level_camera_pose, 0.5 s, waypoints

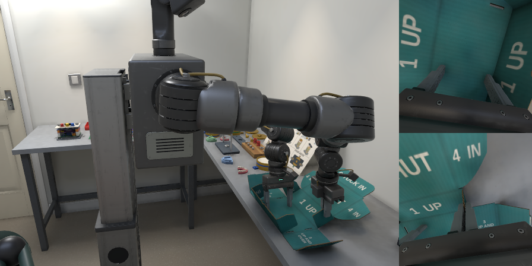R 438 560 812, 12 99 2, 22 -1 -98, 3. L 311 608 930, 5 97 -24, -98 0 -22, 83. Base. Camera 624, 0 32 95, 100 0 0
R609640453512599502522499402003 L578652483505597476402500478083 B500500500

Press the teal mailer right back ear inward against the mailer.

R602640452520598505523500403005 L578655483505597476402500478084
